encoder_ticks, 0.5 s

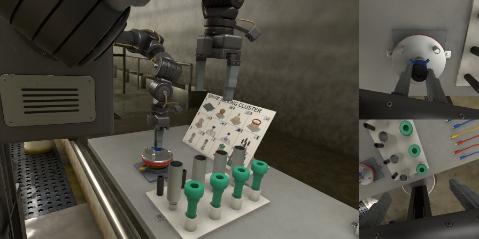R joints 141 12 -119 130 -46 29 -154, 372 -103 380, 0 0 -100, 0 -100 0, 110. L joints 90 33 -117 128 -68 -16 -3, 376 227 111, 0 0 -100, -9 -100 0, 26. Torso joints 823. Base. Camera 63 -543 460, 44 85 -29, 89 -44 7
3651,2190,696,3526,1522,2375,295,110,3067,2423,721,3508,1269,1861,2015,26,823,0,0,2048

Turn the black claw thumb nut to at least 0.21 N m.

3651,2190,696,3526,1522,2375,295,110,3078,2425,726,3519,1263,1871,2032,40,823,0,0,2048
